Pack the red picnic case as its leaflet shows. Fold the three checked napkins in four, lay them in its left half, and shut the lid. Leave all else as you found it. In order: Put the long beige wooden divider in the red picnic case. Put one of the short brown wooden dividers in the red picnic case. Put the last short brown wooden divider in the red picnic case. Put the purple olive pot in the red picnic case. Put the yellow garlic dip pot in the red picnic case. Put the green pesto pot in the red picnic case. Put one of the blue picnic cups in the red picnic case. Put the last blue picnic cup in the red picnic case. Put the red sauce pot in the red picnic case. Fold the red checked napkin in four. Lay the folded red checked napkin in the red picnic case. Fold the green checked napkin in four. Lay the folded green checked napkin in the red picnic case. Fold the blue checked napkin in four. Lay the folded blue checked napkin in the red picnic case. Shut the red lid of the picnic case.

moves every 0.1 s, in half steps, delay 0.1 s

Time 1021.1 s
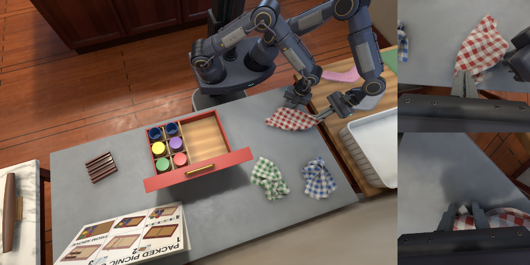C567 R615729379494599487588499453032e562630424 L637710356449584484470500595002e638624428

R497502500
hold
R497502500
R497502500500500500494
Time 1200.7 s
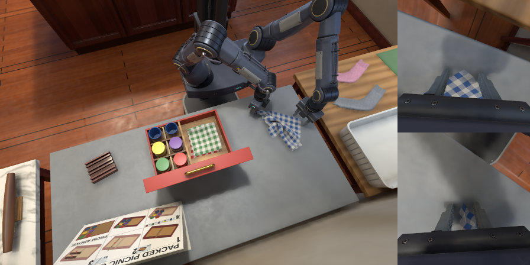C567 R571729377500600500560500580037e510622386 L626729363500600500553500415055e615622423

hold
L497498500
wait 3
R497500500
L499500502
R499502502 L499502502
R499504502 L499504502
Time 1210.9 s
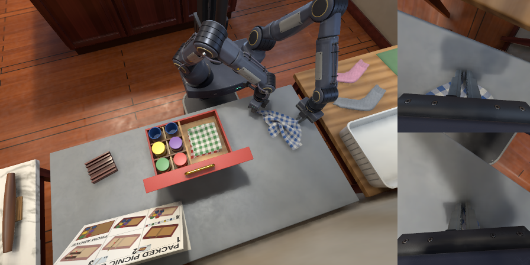C567 R570730377500600500560500580006e510622386 L626730363500600500554500416009e615622423

R498502503500498500506 L500500503
L500500503498500499505
R497502500500500500500
R499502502500500500495 L500502503500500500495
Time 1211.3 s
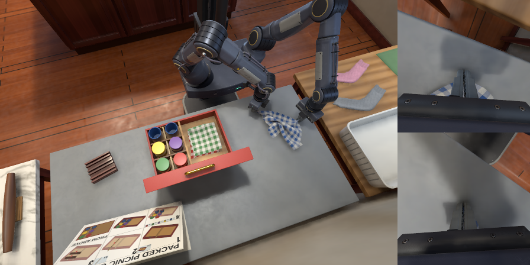C567 R570730377500600500560500580003e510622386 L626730363500600499554499416002e615622423

hold
hold
hold
R496500502
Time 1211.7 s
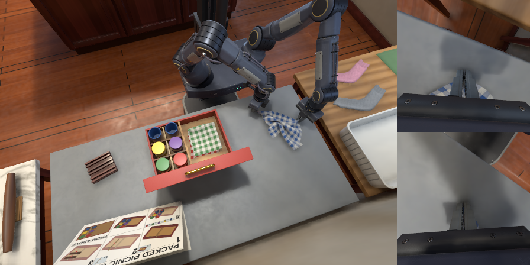C567 R570730377500600500560500580002e510622386 L626730363500600500554500416001e615622423

hold
R499502502
L500500500
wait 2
L500502500
R499500502
hold
R499502502
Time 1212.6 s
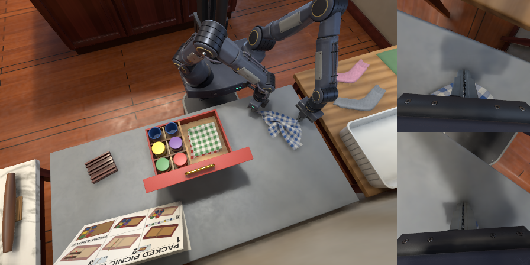C567 R570730377500600500560500580002e510622386 L626730363500600500554500416001e615622423

L500500500
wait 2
Le509504502
Le524510509
Le536514513
Le539516512
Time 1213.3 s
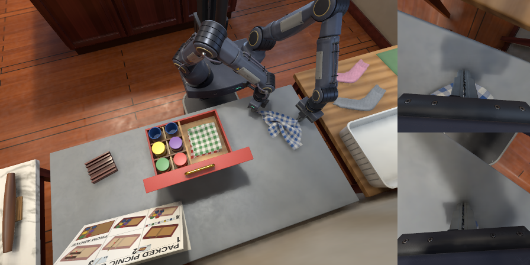C567 R570730377500600500560500580002e510622386 L626730363500600500554500416001e620623425

Le540518514
Le539520512
Le539522512
Le539524512
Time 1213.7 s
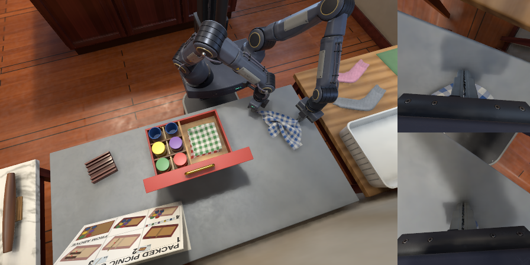C567 R570730377500600500560500580002e510622386 L626730363500600500554500416001e627627428

L499500502e541526512
Le540528511
Le535528510
R499498502500502500500 L497498500
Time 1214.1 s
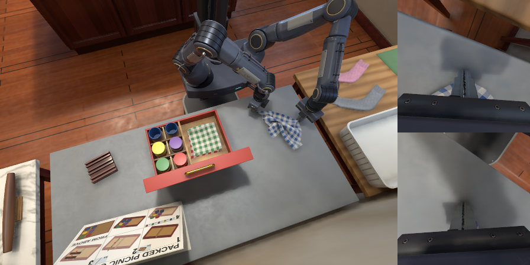C567 R570730377500600500560500580002e510622386 L626730363500600500554500416001e635632431

R499494502500504500500 L498492499500502500500
R500486500500506500500 L498486499
R502478501500508500500 L497478498500504500500
R500474503500510500500 L497472498498506499500
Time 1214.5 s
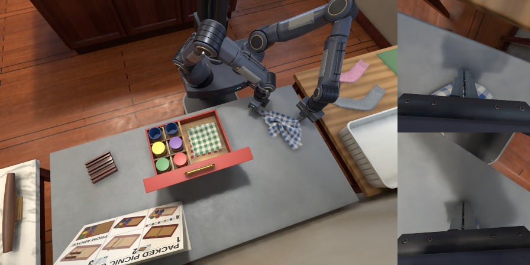C567 R570728377500600500563500578002e509621387 L626727362500600500552500415001e636632431

R500470503500512500500 L495468496498508499500
R502464507500514500500 L494464495500510500500
R504458511500518500500 L493458489500512500500
R506454515500524500500 L493454487498516499500
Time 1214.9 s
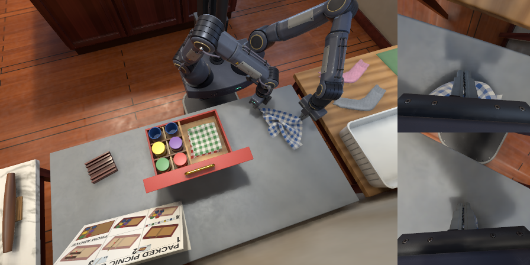C567 R571720379500600500571500570002e507618390 L626720361500600499546499411001e634630433

R509448515500528500500 L492448484497520498500
R509446517500530500500 L492444481497522498500
R510444520500530500500 L490442480497522498500
R510444520500530500500 L490444480497522498500e498500496
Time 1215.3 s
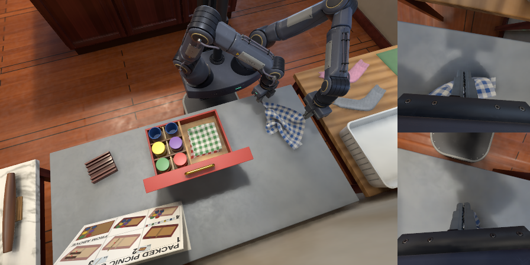C567 R573709382500600500585500553002e504615396 L624708357501600497532497405001e632628433

R511442519500532500500 L490444480497522498500
R511444519500530500500 L490444480498522499500
R511442521500530500500 L489442479497522498500
R510444520500530500500 L489444481497522498500
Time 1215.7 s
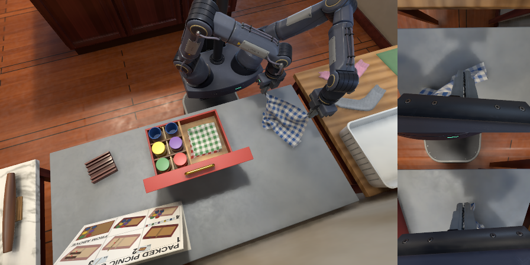C567 R576696386500600500595500532002e503613401 L623696352502600495516495401001e631628432

R512446520500532500500 L488444483497522498500
R514446518500532500500 L486444482497522498500
R515446517500530500500 L484446482497524498500
R519446515500530500500 L481446485498524496500
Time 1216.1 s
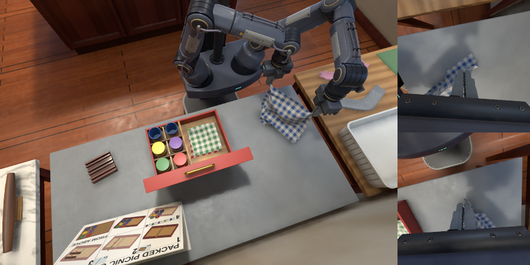C567 R579685390500600500600500510002e504611405 L620685348502600492499492400001e629627430

R520446513500530500500 L478446485497524495500
R520448513500530500500 L480446487497524495500
R520446516498530499500 L478446485495524496500
R519448515498530499500 L478448485497524498500
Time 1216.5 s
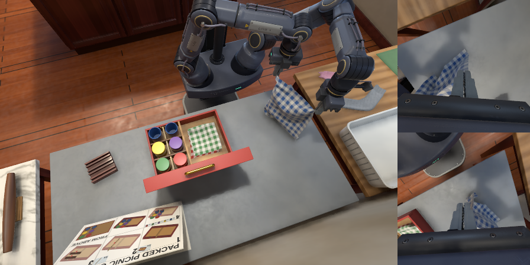C567 R584673393500600500599500487002e507611408 L616673344504599489480490402001e626626427

R520448513500530500500 L478448485498524496500
R520448513500530500500 L478448485497524495500
R520452513500530500500 L480450487497524495500
R517456514500526500500 L481454488497522498500e490506477
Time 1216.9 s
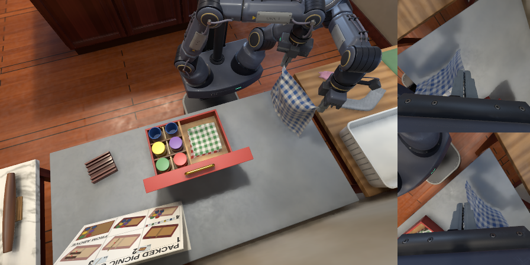C567 R589662395500600500594500465002e512612411 L612662341505599487463489408001e622626423

R514462511500522500500 L483460489497518498500e494510475
R509472507500516500500 L488472493498512496500e498510480
R503484505500510500500 L492482497500508497500e498508486
R501492506 L496490499
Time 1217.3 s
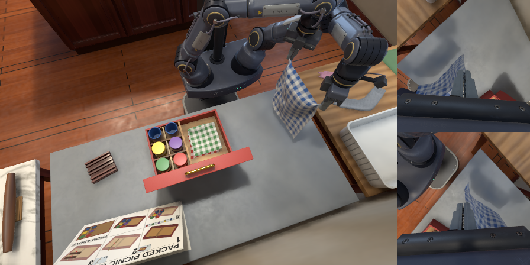C567 R592656397500600500588500453002e516613412 L610656339505599485453489412001e622628419

hold
R498498503
hold
hold
